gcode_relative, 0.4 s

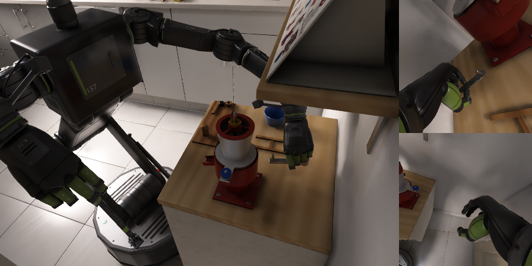R 465 -284 324, -1 18 -98, 100 1 0, 36, tips 15 21 124, 24 72 125, 6 72 125, -10 40 66, -22 39 60. L 657 188 42, 17 5 -98, -44 90 -3, 5, tips 18 -32 107, 18 -58 109, 6 -45 63, -10 -41 57, -21 -41 51. Base. Camera 817 -362 686, -51 53 -68, 78 61 -10

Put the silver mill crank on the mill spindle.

T1 G91 G1 X-0.1 Y0.3 Z0.1
T2 G91 G1 X-12.9 Y-11.1 Z55.3 A-0.5 B0.0 C16.5 S0.0
T2 M100 (ring) 0.4 -1.7 -0.8
T2 M100 (little) -0.5 -1.2 -1.1
